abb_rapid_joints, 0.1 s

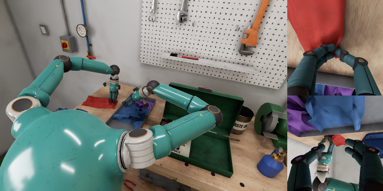R joints 92 71 -61 122 94 -47 -95, 471 -32 116, 23 68 -70, -96 25 -6, 49, tips 0 -33 146, 12 32 147, -12 32 147. L joints 122 45 -106 75 -65 74 50, 572 117 16, -5 2 -100, 100 2 -5, 0, tips 0 7 144, 12 -6 145, -12 -8 145. Torso joints 426. Base. Camera -239 -321 665, 81 22 -55, 29 -95 5
T_ROB_R: MoveAbsJ [92.3,71.4,-60.6,122.1,93.8,-46.9,-94.5], vmax, fine, tool0;
T_ROB_R: g_MoveTo 48.6;
T_ROB_R: Set_thumb [0.0,-33.4,145.8];
T_ROB_R: Set_index [11.5,32.2,146.9];
T_ROB_R: Set_middle [-11.5,32.4,146.8];
T_ROB_L: MoveAbsJ [122.1,44.8,-106.0,75.1,-64.9,73.6,49.6], vmax, fine, tool0;
T_ROB_L: g_MoveTo 0.0;
T_ROB_L: Set_thumb [0.0,7.5,143.6];
T_ROB_L: Set_index [11.5,-6.4,144.8];
T_ROB_L: Set_middle [-11.5,-8.3,144.5];
Set_torso [425.8];
Set_base [0.0,0.0,0.0];

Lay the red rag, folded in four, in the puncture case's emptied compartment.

T_ROB_R: MoveAbsJ [92.3,71.4,-60.6,122.2,93.8,-46.9,-94.4], vmax, fine, tool0;
T_ROB_R: g_MoveTo 49.1;
T_ROB_R: Set_thumb [0.0,-33.7,145.8];
T_ROB_R: Set_index [11.5,31.9,146.9];
T_ROB_R: Set_middle [-11.5,31.8,146.8];
T_ROB_L: MoveAbsJ [122.6,46.8,-105.3,77.1,-64.7,72.9,49.5], vmax, fine, tool0;
T_ROB_L: Set_thumb [0.0,-8.5,134.6];
T_ROB_L: Set_index [11.5,6.5,138.8];
T_ROB_L: Set_middle [-11.5,3.5,139.5];
